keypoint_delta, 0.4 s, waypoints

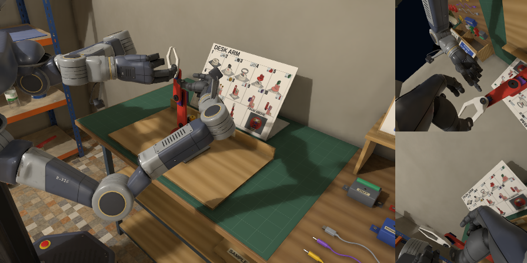R -15 347 819, -73 2 68, 68 1 73, 33, tips 15 14 124, 15 80 125, 6 43 74, -10 40 66, -22 39 60. L -90 308 809, 60 1 80, -80 -3 60, 54, tips 15 -12 124, 24 -81 125, 6 -81 125, -10 -41 66, -21 -39 60. Base. Camera 657, 2 55 84, 100 -3 0

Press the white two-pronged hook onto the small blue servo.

R507500493498499497504499503t500500500i500501500m500500500r500500499l501500499 L495500493496499503503500498t500500500i500500500m500500500r500500499l500500500 B500500500
